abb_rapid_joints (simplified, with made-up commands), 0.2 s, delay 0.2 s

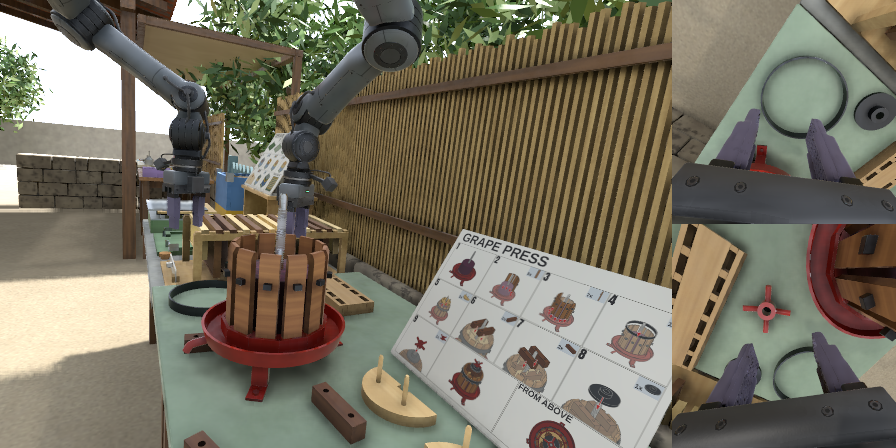R joints 62 14 -99 68 -66 -19 50, 466 -75 200, -1 0 -100, -100 -3 1, 60. L joints 67 34 -111 95 -58 -22 44, 386 176 204, 0 0 -100, 97 -26 0, 52. Torso joints 662. Base. Camera -334 -479 396, 92 35 -18, 37 -93 9
T_ROB_R: MoveAbsJ [62.4,13.7,-98.8,67.6,-65.7,-18.5,50.3], v10, fine, tool0;
T_ROB_R: g_MoveTo 59.9;
T_ROB_L: MoveAbsJ [67.2,33.5,-111.1,95.3,-57.6,-21.8,44.2], v10, fine, tool0;
T_ROB_L: g_MoveTo 51.8;
Set_torso [661.8];
Set_base [0.0,0.0,0.0];

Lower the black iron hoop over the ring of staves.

T_ROB_R: MoveAbsJ [58.8,3.8,-98.5,62.4,-66.0,-22.6,56.0], v200, fine, tool0;
T_ROB_L: MoveAbsJ [65.1,39.1,-108.9,86.7,-53.7,-17.3,43.9], v200, fine, tool0;
